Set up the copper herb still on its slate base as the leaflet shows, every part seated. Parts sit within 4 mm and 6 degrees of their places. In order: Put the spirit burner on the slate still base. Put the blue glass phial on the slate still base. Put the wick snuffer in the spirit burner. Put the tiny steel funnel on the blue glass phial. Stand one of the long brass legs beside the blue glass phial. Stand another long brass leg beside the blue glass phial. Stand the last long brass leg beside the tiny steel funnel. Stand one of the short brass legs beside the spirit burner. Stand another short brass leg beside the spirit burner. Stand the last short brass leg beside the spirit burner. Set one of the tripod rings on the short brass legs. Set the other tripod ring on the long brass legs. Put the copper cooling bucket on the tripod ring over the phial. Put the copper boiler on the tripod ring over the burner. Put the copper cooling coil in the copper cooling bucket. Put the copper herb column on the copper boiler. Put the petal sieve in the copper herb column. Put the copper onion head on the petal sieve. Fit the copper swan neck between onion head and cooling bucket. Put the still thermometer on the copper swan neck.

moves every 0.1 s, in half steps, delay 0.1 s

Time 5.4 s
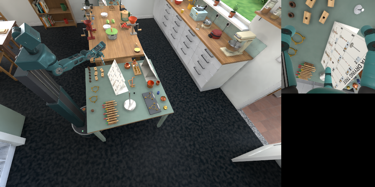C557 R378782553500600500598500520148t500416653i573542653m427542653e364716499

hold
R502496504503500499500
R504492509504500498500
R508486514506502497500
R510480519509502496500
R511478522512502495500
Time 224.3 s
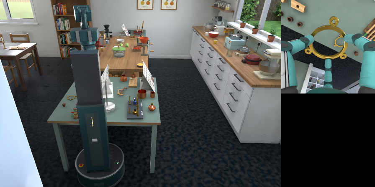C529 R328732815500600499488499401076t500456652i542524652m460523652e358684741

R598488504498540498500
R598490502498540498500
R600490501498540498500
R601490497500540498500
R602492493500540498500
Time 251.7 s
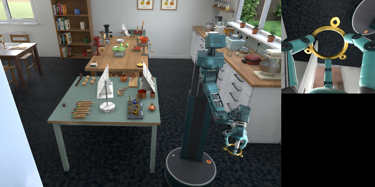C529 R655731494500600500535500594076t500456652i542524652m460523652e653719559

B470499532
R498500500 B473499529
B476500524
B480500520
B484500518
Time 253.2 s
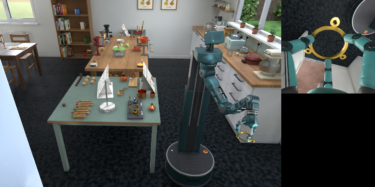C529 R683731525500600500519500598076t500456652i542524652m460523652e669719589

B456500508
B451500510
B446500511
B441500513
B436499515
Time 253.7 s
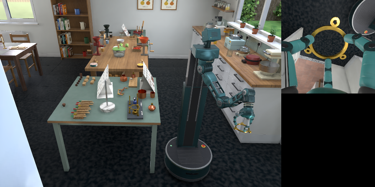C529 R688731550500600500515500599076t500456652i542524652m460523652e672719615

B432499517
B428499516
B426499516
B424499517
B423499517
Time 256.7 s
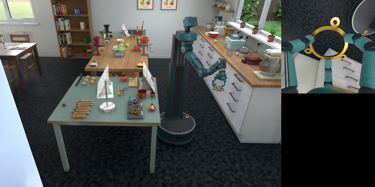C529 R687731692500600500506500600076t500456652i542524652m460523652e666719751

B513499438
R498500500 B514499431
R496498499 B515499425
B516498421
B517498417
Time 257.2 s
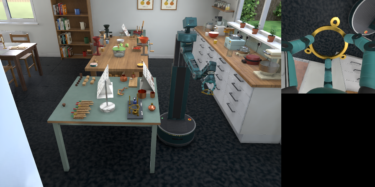C529 R649731674500600500531500595076t500456652i542524652m460523652e643719737

B517498415
B517498415
B517498414
B518498414
B518498415
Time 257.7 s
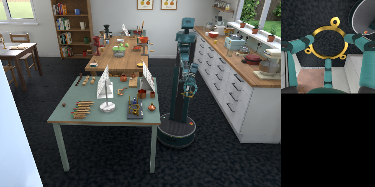C529 R604731667500600500556500583076t500456652i542524652m460523652e613719729

B517498418
B515498422
B514498427
B514498431
B513499438
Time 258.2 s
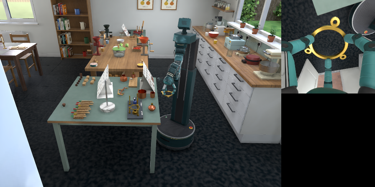C529 R558731672500600500577500564076t500456652i542524652m460523652e584719729

B511499445
R502500498 B509499452
B507499459
B506499468
B504499477
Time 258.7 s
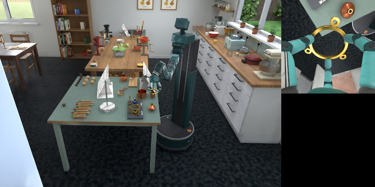C529 R530731682500600500587500549076t500456652i542524652m460523652e568719733

R502498500 B502499487
R502498498
hold
hold
R502498500
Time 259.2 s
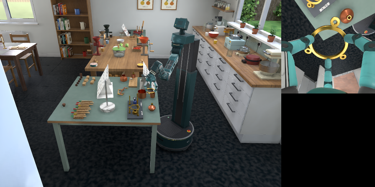C529 R527731684500600500588500547076t500456652i542524652m460523652e566719734

hold
hold
R494504507500506500500 B500500500
R488508516500512500500
R476518531500522500500
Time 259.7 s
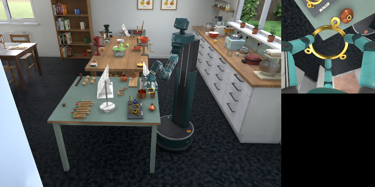C529 R527732685500600500589500545076t500456652i542524652m460523652e566720734

R466526541500530500500
R458534550500536500500
R458534550500538500500
R459536552502538500500
R459534552502540500500
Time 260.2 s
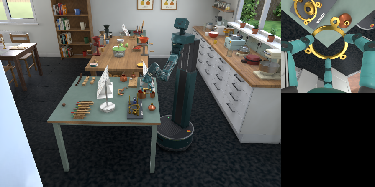C529 R516740697500600500599500515076t500456652i542524652m460523652e563725741

R457534552500540500500
R457534552500540500500
R457536552500538500500
R457536552502538500500
R457534552502540500500
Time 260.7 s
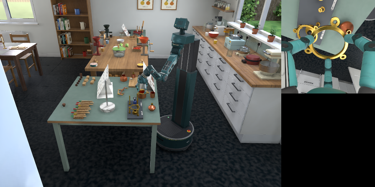C529 R507749709500600500599500483076t500456652i542524652m460523652e559728748

R460534550500540500500
R458534550500538500500
R457536552502538500500
R457534552500538502500
R459534552500538502500
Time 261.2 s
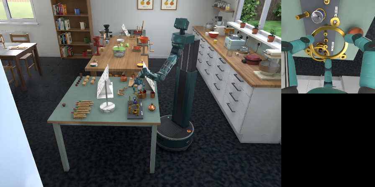C529 R496758722501600500587500451076t500456652i542524652m460523652e554729754

R463534547500536500500
R469534538502530500500
R478528524502520500500
R489520512500510500500
R497508505
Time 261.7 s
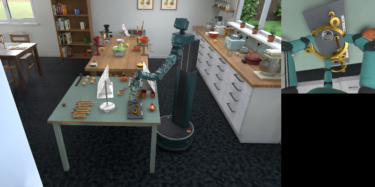C529 R488767731500600500571500430076t500456652i542524652m460523652e551728757

hold
hold
hold
R500500498
R502504498
R502506498500502502500
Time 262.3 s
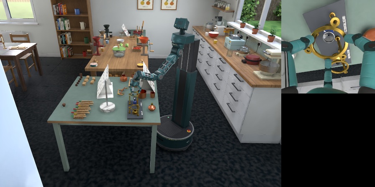C529 R488768732500600500571500430076t500456652i542524652m460523652e551729757

R502508498
R500508498
R502510500
R500510500
R500508500
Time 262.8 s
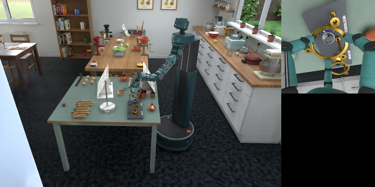C529 R488771731500600500571500429076t500456652i542524652m460523652e552730758

R500506500
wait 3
Rt500527492i466481488m533481488
Rt500512497i481489496m518489496
Rt500496500i498499500m501500500
Rt500490500i505503500m494504500
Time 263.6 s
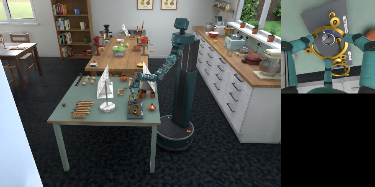C529 R488771731500600500571500429076t500455652i542524652m460523652e552730758

Rt500488500i506503500m492504500
Rt500492500
Ri502501500m497502500
hold
Rt500501500
hold
R502496502500498500500
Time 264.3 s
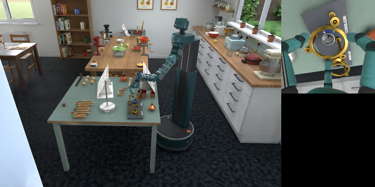C529 R488771731500600500571500429092t500446652i547527652m453527652e552730758

R503486507502496500500
R508476520500490500500t500494500i505503500m495503500
R517466541500482498500t500489500i510506500m491505500
R526468564500474498500t500489500i510506500m491505500
R534478584500470500500t500493500
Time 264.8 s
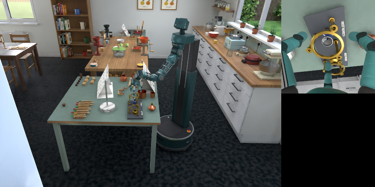C529 R491765739500600500579500438110t500437652i555532653m446531653e554735762

R540490595500466500500m497502500
R541498600500466500500
R541504598502466498500
R541512598502466498500
R538524593500466498500
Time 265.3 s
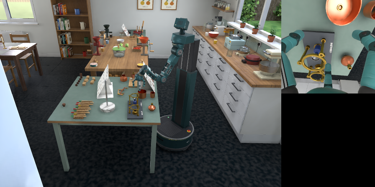C529 R502765764500600500593500464115t500434653i557533653m443533653e566748779

R534540584500466500500
R527554568500470500500
R520564548500474500500
R512560527500480500500
R506546512502488500500
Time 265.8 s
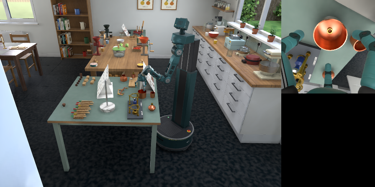C529 R508778779500600500599500489115t500434653i557533653m443533653e580755790

R501526504
hold
R500502500500500500500
hold
hold
R500512500
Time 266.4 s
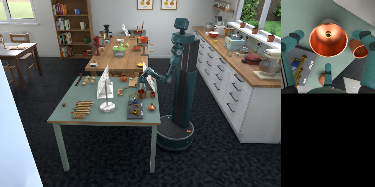C529 R508781780500600501600500491115t500434653i557533653m443533653e582755791

R500526500498500500500
R502540500
R502544498t500502500i498499500m502499500
R500540498t500505500i496498500m503498500
R500530500t500510501i490494501m509495501
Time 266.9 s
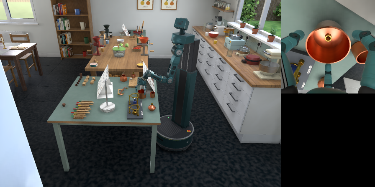C529 R508790779500600500600500491112t500436653i556532652m444532653e586756792

R500516500t500501500i498499500m501499500
Rt500497500i502501500
R500500500
Rt500500499i498499500m502499500
Rt500507500i491495500m507496500
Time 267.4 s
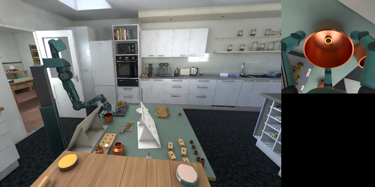C518 R405662566500600500402500519109t500437653i554531653m446531653e326626561

Rt500508500i496498500m504498500
Rt500509500i492495500m509495500
Rt500516499i481489498m520489498
Rt500526496i467481492m533481492
Rt500528495i465480491m535480491
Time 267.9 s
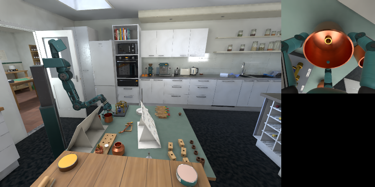C518 R405662566500600500402500519093t500445652i548527653m453527653e326626561

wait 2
R500488500
R500474500t500526495m533481491
R504446502500498500500
R503422504
R506400513500498500500
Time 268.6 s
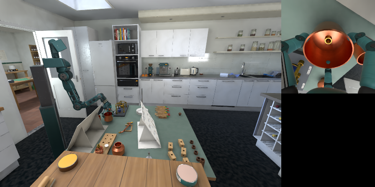C518 R406655566500600500402500518092t500446652i548527653m453527653e330625562

R510392519500496500500
R518390532t500525496i467481492m532482492
R527398544500496500500
R534416563500496502500
R541436578500496502500
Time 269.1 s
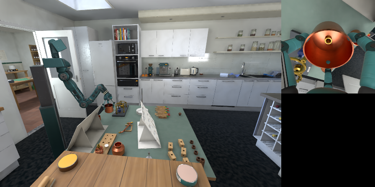C518 R410630574501600500401501515092t500446652i548527653m453527653e349618568

R547458591500496500500
R552476597
R554490599502496500500
R554496599502496500500
R549502591
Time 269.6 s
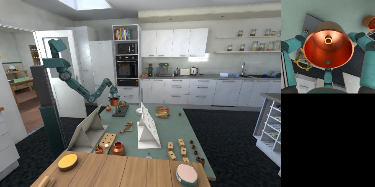C518 R424623600499600500401499512092t500446652i548527653m453527653e361607581

R541508576500498498500
R526512550
R515512526502498498500
R505508509
R502502500
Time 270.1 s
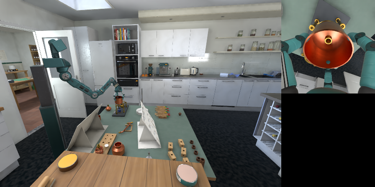C518 R430625612499600500401499510092t500446652i548527653m453527653e364603587

hold
hold
hold
R498500500
R498504498498500498500
R498506498
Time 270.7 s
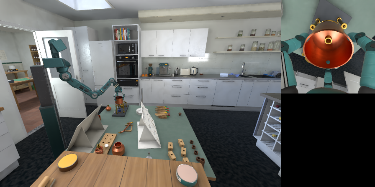C518 R430626612500600501401500510092t500446652i548527653m453527653e363603587

R498506500
R498506500
R498508500
R500510500
R500508500
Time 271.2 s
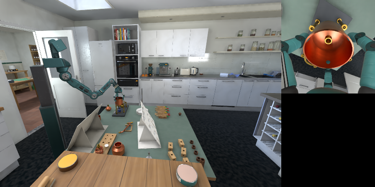C518 R430628611501600500401501510092t500446652i548527653m453527653e362604587

R500506500
R500504500
hold
hold
hold
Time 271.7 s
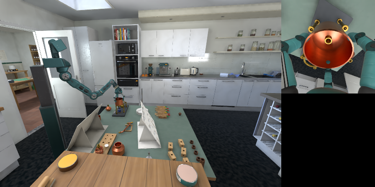C518 R430630611501600500401501510092t500446652i548527653m453527653e362605586

R498498500
R498500500t500519497i475485495m525486495
Rt500507500i491495500m509495500
Rt500499500i501500500m499500500
Rt500499500i501501500m499501500
Rt500499500i501501500m499501500
Rt500498500i502501500m498501500
Rt500494500i505503500m495503500
Rt500492500i506504500m494504500
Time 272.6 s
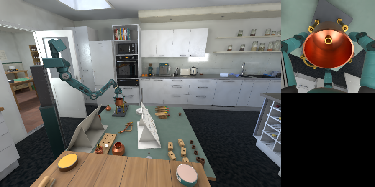C518 R430630611501600500401501510101t500441652i551530653m449529653e362605586

Rt500494500i504502500
Rt500498500
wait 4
R500498500
R500490500
R502478498
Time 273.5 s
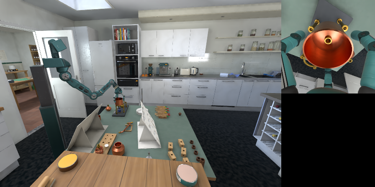C518 R430630611501600500401501510111t500436652i555532653m445532653e362605586

R505460491500502500500
R508444481500504500500t500498500i502501500m498501500
R517430462500508500500t500497500
R527424443500512502500i502501500
R533420430500514502500t500499500
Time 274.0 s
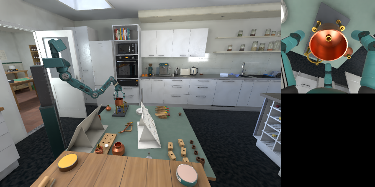C518 R433617606501600500401501514114t500434653i556533653m443533653e369599586

R536420424500516502500
R535422426500516500500
R533428430498514500500
R525444447498510500500
R517464464500508500500
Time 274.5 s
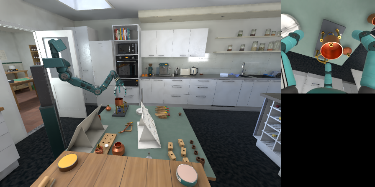C518 R441598588500600500404500527115t500434653i557533653m443533653e381586579

R506484485
R503494494
hold
hold
hold
B504500494
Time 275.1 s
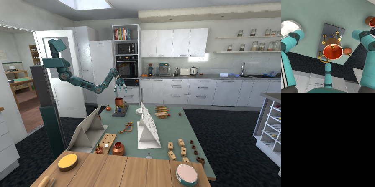C518 R443594584500600500404500530115t500434653i557533653m443533653e382585578

B512500483
B521499469
R506504501 B529499457
B536498447
R504502499 B543498438
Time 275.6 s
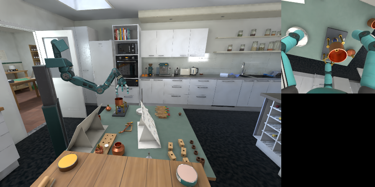C518 R456594572500600500408500540115t500434653i557533653m443533653e395585573

B548497429
B552496423
R502502496 B554496419
B555496419
B555496420
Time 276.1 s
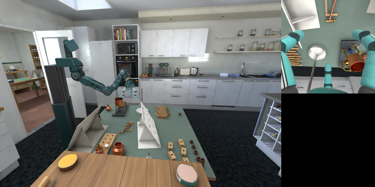C518 R478594541500600500421500561115t500434653i557533653m443533653e422585554

B553496422
B550496427
B545497434
B540498443
R498498502 B532498453
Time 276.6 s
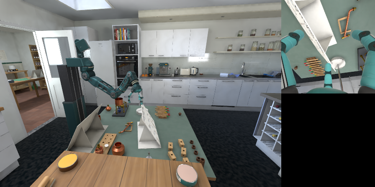C518 R494595503500600500440500580115t500434653i557533653m443533653e442585532

B525499463
B516499477
R496496503 B507499490
R497496506
hold
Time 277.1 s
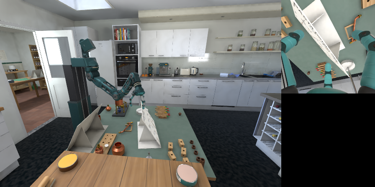C518 R497594490500600500447500585115t500434653i557533653m443533653e447585525

hold
hold
hold
hold
hold
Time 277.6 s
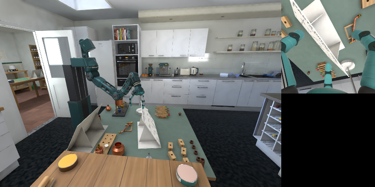C518 R496594490500600500447500585115t500434653i557533653m443533653e446585525

hold
R491508491500504500500 B500500500
R481520477500512500500
R465536459500520500500
R451548443500528500500
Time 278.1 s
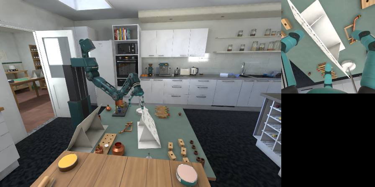C518 R493598486500600500454500589115t500434653i557533653m443533653e444587523

R442558434500534500500
R438562430500536500500
R437564428500536500500
R437564428500536500500
R438564430500536502500
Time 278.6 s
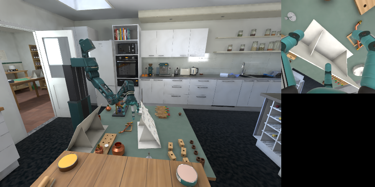C518 R479612470501600500480500598115t500434653i557533653m443533653e432596517

R438564430498536502500
R440570432498536500500
R443574436500536500500
R449582443500536500500
R456586450498536500500
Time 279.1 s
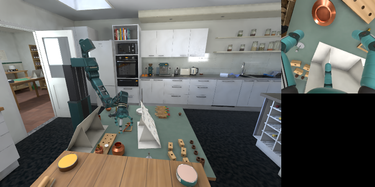C518 R463630453500600501512499599115t500434653i557533653m443533653e423600512

R466590464498532500500
R479584475498526500500
R489564489498518500500
R497540496
R500518500500504500500
